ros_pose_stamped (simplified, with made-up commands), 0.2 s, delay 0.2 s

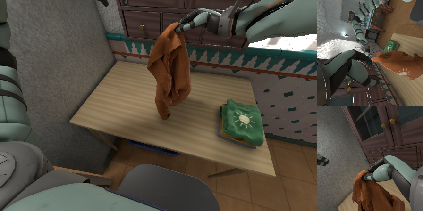R 504 69 1225, -29 89 -35, 95 32 4, 0, tips 14 34 106, 18 44 106, 4 40 106. L 449 218 1297, 44 -16 -89, 9 99 -14, 46, tips 13 -10 104, 18 -69 105, 4 -69 105. Base. Head 15 48. Camera 128 22 1369, 55 17 -81, 26 -97 -3
right_pose: {position: {x: 0.5036, y: 0.0687, z: 1.2245}, orientation: {x: -0.468, y: -0.674, z: -0.346, w: 0.454}}
right_gripper: {position: 0.0000}
right_thumb: {thumb_x: 0.0137, thumb_y: 0.0342, thumb_z: 0.1055}
right_index: {index_x: 0.0183, index_y: 0.0444, index_z: 0.1062}
right_middle: {middle_x: 0.0036, middle_y: 0.0398, middle_z: 0.1059}
left_pose: {position: {x: 0.4489, y: 0.2175, z: 1.2970}, orientation: {x: 0.027, y: 0.970, z: -0.076, w: 0.227}}
left_gripper: {position: 0.0460}
left_thumb: {thumb_x: 0.0133, thumb_y: -0.0101, thumb_z: 0.1042}
left_index: {index_x: 0.0176, index_y: -0.0687, index_z: 0.1048}
left_middle: {middle_x: 0.0037, middle_y: -0.0685, middle_z: 0.1048}
base: {forward: 0.0000, left: 0.0000, turn_left: 0.000}
head: {pan: 0.262, tilt: 0.839}

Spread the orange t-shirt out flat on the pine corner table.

right_pose: {position: {x: 0.5010, y: 0.0667, z: 1.2380}, orientation: {x: -0.484, y: -0.679, z: -0.355, w: 0.424}}
right_thumb: {thumb_x: 0.0173, thumb_y: 0.0695, thumb_z: 0.0859}
right_index: {index_x: 0.0152, index_y: 0.0212, index_z: 0.0941}
right_middle: {middle_x: 0.0045, middle_y: 0.0278, middle_z: 0.0984}
left_pose: {position: {x: 0.4501, y: 0.2460, z: 1.2860}, orientation: {x: -0.068, y: 0.981, z: -0.067, w: 0.168}}
left_gripper: {position: 0.0462}
left_thumb: {thumb_x: 0.0137, thumb_y: -0.0094, thumb_z: 0.1038}
left_index: {index_x: 0.0169, index_y: -0.0693, index_z: 0.1044}
left_middle: {middle_x: 0.0040, middle_y: -0.0687, middle_z: 0.1043}
